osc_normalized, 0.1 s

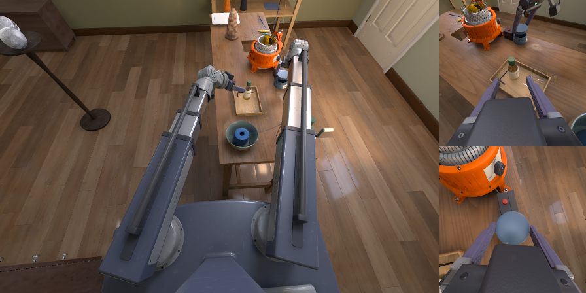R 840 -420 839, 43 -13 -89, -30 -95 0, 74. L 694 -138 898, 47 -60 -65, -80 -60 -1, 60. Camera 27 -5 1496, 49 -3 -87, -6 -100 0

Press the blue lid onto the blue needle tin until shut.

[0.006, 0.000, -0.006, 0.000, 0.000, 0.000, -0.62, 0.000, -0.001, -0.005, 0.000, 0.000, 0.000, -0.50]
